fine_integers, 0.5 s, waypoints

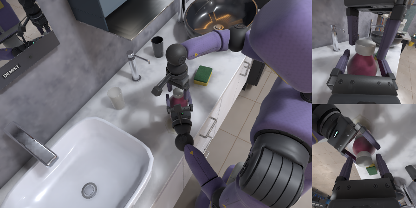R 384 -60 170, 0 0 -100, 100 -5 0, 58. L 387 -66 137, 60 -79 15, -80 -61 0, 68. Camera 110 369 798, 40 -44 -80, -82 -56 -10
38410,-6007,17047,-22699,-21678,54,5800,38653,-6575,13672,15208,-7573,17736,6800

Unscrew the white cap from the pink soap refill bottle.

38432,-5992,17019,-22684,-21668,80,4130,38704,-6557,13676,15214,-7574,17736,5463
